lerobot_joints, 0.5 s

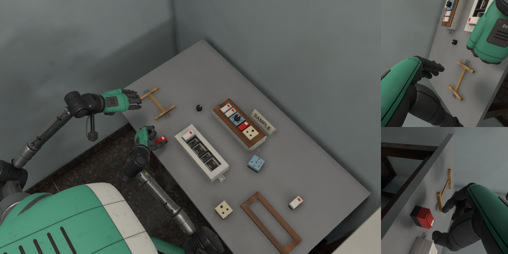R joints 36 -5 -61 91 -22 -70 -11, 507 138 58, 67 -39 -64, 50 87 -1, 23, tips 15 20 125, 15 73 125, 6 43 74, -10 40 66, -21 39 59. L joints 33 57 -15 120 61 -73 -26, 516 263 183, 34 25 -91, -59 81 0, 96, tips 15 12 123, 21 -106 124, 4 -106 125, -13 -107 122, -28 -104 102. Torso joints 247. Base. Camera 71 -231 1169, 42 21 -88, 38 -92 -5
{"right_j1.pos": 35.7, "right_j2.pos": -4.8, "right_j3.pos": -61.3, "right_j4.pos": 91.2, "right_j5.pos": -22.3, "right_j6.pos": -70.3, "right_j7.pos": -10.8, "right_grip.pos": 24, "right_thumb_x.pos": 14.7, "right_thumb_y.pos": 20.4, "right_thumb_z.pos": 124.7, "right_index_x.pos": 15.3, "right_index_y.pos": 72.8, "right_index_z.pos": 125.3, "right_middle_x.pos": 6.4, "right_middle_y.pos": 43.3, "right_middle_z.pos": 74.0, "right_ring_x.pos": -9.7, "right_ring_y.pos": 40.3, "right_ring_z.pos": 66.2, "right_little_x.pos": -21.5, "right_little_y.pos": 39.2, "right_little_z.pos": 59.3, "left_j1.pos": 33.0, "left_j2.pos": 57.3, "left_j3.pos": -14.7, "left_j4.pos": 119.6, "left_j5.pos": 61.4, "left_j6.pos": -73.3, "left_j7.pos": -26.3, "left_grip.pos": 100, "left_thumb_x.pos": 15.1, "left_thumb_y.pos": 12.0, "left_thumb_z.pos": 123.1, "left_index_x.pos": 21.1, "left_index_y.pos": -105.7, "left_index_z.pos": 124.2, "left_middle_x.pos": 4.0, "left_middle_y.pos": -106.2, "left_middle_z.pos": 125.3, "left_ring_x.pos": -12.6, "left_ring_y.pos": -106.9, "left_ring_z.pos": 121.5, "left_little_x.pos": -28.1, "left_little_y.pos": -104.4, "left_little_z.pos": 102.2, "t1.pos": 246.7, "forward.pos": 0.0, "left.pos": 0.0, "turn_left.pos": 0.0}

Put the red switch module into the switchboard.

{"right_j1.pos": 39.6, "right_j2.pos": -0.5, "right_j3.pos": -68.2, "right_j4.pos": 88.6, "right_j5.pos": -19.8, "right_j6.pos": -68.0, "right_j7.pos": -2.3, "right_grip.pos": 23, "right_thumb_x.pos": 14.7, "right_thumb_y.pos": 20.5, "right_thumb_z.pos": 124.7, "right_index_x.pos": 15.1, "right_index_y.pos": 72.4, "right_index_z.pos": 125.3, "right_middle_x.pos": 6.3, "right_middle_y.pos": 43.5, "right_middle_z.pos": 73.7, "right_ring_x.pos": -9.6, "right_ring_y.pos": 40.2, "right_ring_z.pos": 65.5, "right_little_x.pos": -21.5, "right_little_y.pos": 39.8, "right_little_z.pos": 58.9, "left_j1.pos": 32.9, "left_j2.pos": 57.4, "left_j3.pos": -14.6, "left_j4.pos": 119.6, "left_j5.pos": 61.5, "left_j6.pos": -73.2, "left_j7.pos": -26.3, "left_grip.pos": 100, "left_thumb_x.pos": 15.0, "left_thumb_y.pos": 12.0, "left_thumb_z.pos": 123.1, "left_index_x.pos": 21.1, "left_index_y.pos": -105.6, "left_index_z.pos": 124.2, "left_middle_x.pos": 4.0, "left_middle_y.pos": -106.2, "left_middle_z.pos": 125.3, "left_ring_x.pos": -12.6, "left_ring_y.pos": -106.9, "left_ring_z.pos": 121.5, "left_little_x.pos": -28.1, "left_little_y.pos": -104.4, "left_little_z.pos": 102.2, "t1.pos": 246.7, "forward.pos": -0.1, "left.pos": 0.0, "turn_left.pos": 0.0}
